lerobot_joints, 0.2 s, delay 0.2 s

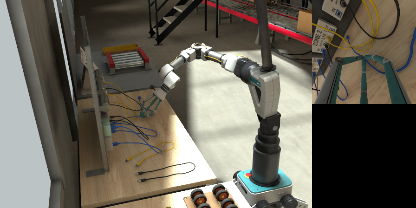R joints 118 68 -113 108 -121 43 49, 716 -292 29, 74 10 -67, -66 -9 -74, 3, tips 0 -7 200, 7 3 201, -8 4 201. Torso joints 210. Base. Camera 1006 1561 986, -18 -88 -43, -97 23 -7
{"j1.pos": 118.2, "j2.pos": 68.2, "j3.pos": -113.5, "j4.pos": 108.3, "j5.pos": -120.8, "j6.pos": 43.1, "j7.pos": 48.5, "grip.pos": 2, "thumb_x.pos": 0.0, "thumb_y.pos": -7.5, "thumb_z.pos": 200.5, "index_x.pos": 6.5, "index_y.pos": 3.4, "index_z.pos": 201.2, "middle_x.pos": -8.0, "middle_y.pos": 4.2, "middle_z.pos": 200.9, "t1.pos": 209.9, "forward.pos": 0.0, "left.pos": 0.0, "turn_left.pos": 0.0}

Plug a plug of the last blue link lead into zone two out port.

{"j1.pos": 122.5, "j2.pos": 66.6, "j3.pos": -109.8, "j4.pos": 115.9, "j5.pos": -119.5, "j6.pos": 57.5, "j7.pos": 57.9, "grip.pos": 0, "thumb_x.pos": 0.0, "thumb_y.pos": 1.7, "thumb_z.pos": 198.0, "index_x.pos": -4.9, "index_y.pos": -2.8, "index_z.pos": 197.2, "middle_x.pos": 2.9, "middle_y.pos": -1.5, "middle_z.pos": 197.1, "t1.pos": 210.4, "forward.pos": 0.1, "left.pos": 0.0, "turn_left.pos": 0.0}
